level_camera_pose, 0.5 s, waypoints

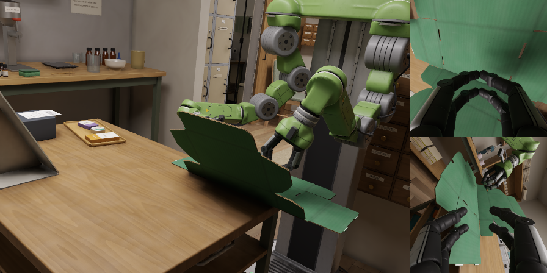R 67 359 1114, 38 15 -91, -26 -93 -26, 40, tips 18 -28 146, 18 28 146, -18 28 146, -18 -28 147. L 206 345 880, -38 92 8, 78 36 -51, 0, tips 19 8 145, 18 -5 144, -18 -6 144, -18 7 144. Base. Camera 1277, 3 30 96, 100 -9 0
R517590528538515409474407474040t500500500i500500500m500500500r500500500 L552586470462592508578536449000t500500500i500500500m500500500r500500500 B500500500

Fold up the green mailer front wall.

R531599540562514423481407468040 L544598477491599506578511439000t500494500i500505501m500505501r500494501
